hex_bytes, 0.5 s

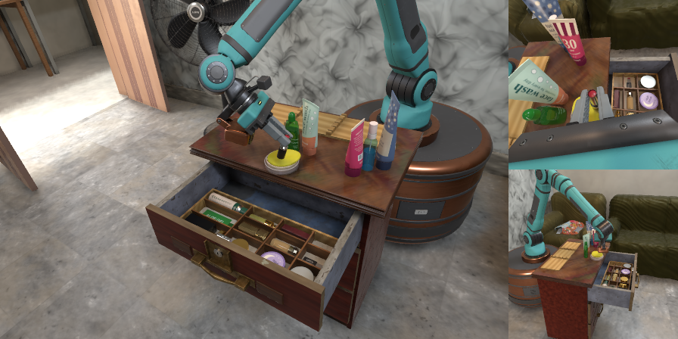R 43 425 698, 69 69 -22, -31 1 -95, 15. Camera 1152, -5 59 80, 100 8 0

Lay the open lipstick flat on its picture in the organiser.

83DC2FD1B6E93F89B7E35
